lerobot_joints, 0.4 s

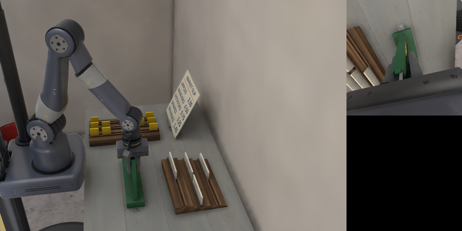R joints 21 24 115 0 41 -111, 359 -115 175, 0 0 -100, -100 0 0, 22. Torso joints 533. Base. Camera 295 -1202 1135, 16 82 -55, 98 -18 2
{"j1.pos": 21.1, "j2.pos": 24.4, "j3.pos": 114.6, "j4.pos": 0.0, "j5.pos": 41.2, "j6.pos": -111.2, "grip.pos": 20, "t1.pos": 533.1, "forward.pos": 0.0, "left.pos": 0.0, "turn_left.pos": 0.0}

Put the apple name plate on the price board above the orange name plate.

{"j1.pos": 21.1, "j2.pos": 16.7, "j3.pos": 111.4, "j4.pos": 0.0, "j5.pos": 52.0, "j6.pos": -111.2, "grip.pos": 20, "t1.pos": 533.2, "forward.pos": 0.0, "left.pos": 0.0, "turn_left.pos": 0.0}
